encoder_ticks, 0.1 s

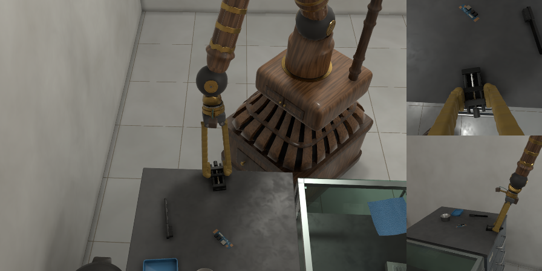R joints -7 25 130 -125 -19 -99, 698 173 27, 21 29 -93, 82 -58 0, 43. Camera 1306 829 1281, -41 -49 -77, -75 67 -2
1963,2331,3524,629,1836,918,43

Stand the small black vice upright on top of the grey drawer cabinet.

1962,2331,3524,630,1836,918,54
